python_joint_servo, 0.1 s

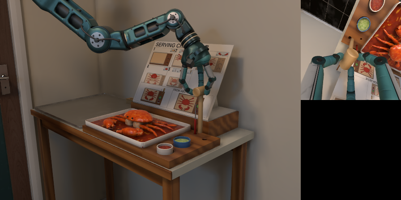R joints 41 43 67 -17 -73 -140, 530 -396 201, 18 4 -98, -22 98 0, 38, tips 0 -30 152, 22 13 151, -24 14 152. Torso joints 811. Base. Camera -120 -1235 434, 47 85 -25, 87 -49 -2
arm.servo_j([0.707, 0.753, 1.171, -0.290, -1.266, -2.435])
arm.gripper.move(0.038)
arm.move_thumb(0.000, -0.030, 0.152)
arm.move_index(0.022, 0.013, 0.151)
arm.move_middle(-0.024, 0.014, 0.152)
torso.move(0.811)
base.move(0.000, 0.000, 0.000)

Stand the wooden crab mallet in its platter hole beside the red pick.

arm.servo_j([0.710, 0.776, 1.073, -0.316, -1.180, -2.393])
arm.gripper.move(0.023)
arm.move_thumb(-0.001, -0.015, 0.146)
arm.move_index(0.022, 0.004, 0.150)
arm.move_middle(-0.015, 0.002, 0.147)
